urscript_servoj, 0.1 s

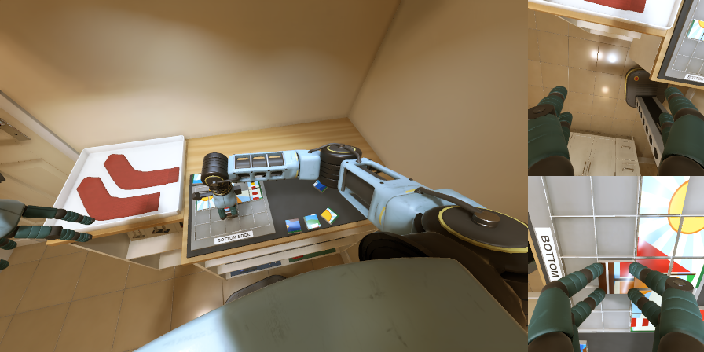R joints 59 19 -82 95 -120 90 -97, 414 -12 58, 0 0 -100, 99 -17 0, 29, tips 19 -22 131, 19 23 131, -19 23 131, -19 -22 131. L joints 94 85 -79 126 -81 102 -48, 362 331 282, 0 0 -100, 0 -100 0, 112, tips 19 66 131, 19 -66 131, -19 -66 131, -19 66 131. Torso joints 762. Base. Camera 121 -25 631, 54 -21 -82, -37 -93 0
servoj([1.0226, 0.3284, -1.4234, 1.6495, -2.0896, 1.5660, -1.6922]) # right
rq_move(190) # right
set_thumb([0.019, -0.022, 0.131]) # right
set_index([0.019, 0.023, 0.131]) # right
set_middle([-0.019, 0.023, 0.131]) # right
set_ring([-0.019, -0.022, 0.131]) # right
servoj([1.6330, 1.4890, -1.3788, 2.2031, -1.4153, 1.7725, -0.8403]) # left
rq_move(0) # left
set_thumb([0.019, 0.066, 0.131]) # left
set_index([0.019, -0.066, 0.131]) # left
set_middle([-0.019, -0.066, 0.131]) # left
set_ring([-0.019, 0.066, 0.131]) # left
set_torso([0.762])
set_base([0.000, 0.000, 0.0000])

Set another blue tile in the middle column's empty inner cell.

servoj([1.0211, 0.3283, -1.4248, 1.6475, -2.0911, 1.5638, -1.6928]) # right
rq_move(223) # right
set_thumb([0.019, -0.016, 0.129]) # right
set_index([0.019, 0.012, 0.128]) # right
set_middle([-0.019, 0.013, 0.128]) # right
set_ring([-0.019, -0.012, 0.128]) # right
set_base([0.000, 0.000, 0.0002])
